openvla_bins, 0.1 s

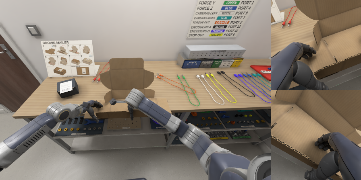R -22 141 668, 0 82 58, -4 -58 82, 74, tips 15 2 125, 21 93 125, 4 91 125, -12 93 122, -28 94 107. L -224 141 658, 42 64 64, 4 69 -72, 92, tips 15 6 124, 21 -101 125, 4 -100 125, -12 -101 122, -28 -101 104. Base. Head -5 44. Camera 1469, 0 -72 -69

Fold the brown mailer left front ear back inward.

128 128 129 132 128 128 211 128 127 128 128 128 128 128 128 128 128 128 128 128 128 128 128 123 132 128 128 128 243 128 128 128 128 128 128 128 128 128 128 128 128 128 128 128 128 128 128 128 128
